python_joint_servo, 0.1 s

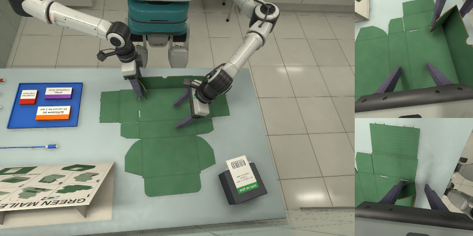R joints 99 38 -101 113 -89 71 -17, 435 -95 25, 11 17 -98, -99 -1 -12, 75. L joints 93 25 -100 68 -64 66 -53, 572 60 19, 1 -43 -90, -100 -1 0, 89. Torso joints 274. Base. Camera 923 -36 781, -40 11 -91, 7 99 9
right.servo_j([1.735, 0.669, -1.765, 1.966, -1.548, 1.240, -0.296])
right.gripper.move(0.075)
left.servo_j([1.618, 0.445, -1.749, 1.192, -1.117, 1.149, -0.926])
left.gripper.move(0.089)
torso.move(0.274)
base.move(0.000, 0.000, 0.000)

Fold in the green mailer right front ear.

right.servo_j([1.729, 0.621, -1.756, 1.964, -1.562, 1.231, -0.245])
right.gripper.move(0.035)
left.servo_j([1.601, 0.443, -1.760, 1.198, -1.127, 1.136, -0.930])
left.gripper.move(0.090)
